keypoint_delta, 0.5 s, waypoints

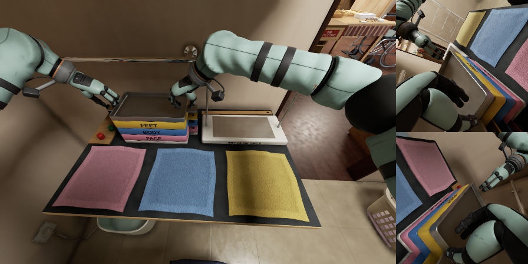R -48 296 374, 2 96 26, -100 0 5, 24, tips 12 21 104, 18 58 105, 3 58 105. L -302 296 387, 1 96 26, -100 -1 5, 24, tips 12 -21 105, 18 -57 105, 3 -57 105. Base. Head 3 32. Camera 469, -1 75 66, 100 1 0

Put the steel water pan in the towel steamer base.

R501529501499500498499500498t500500500i500500500m500500500 L499530500506500499497499499t500500500i500500500m500500500 B500500500 E500499
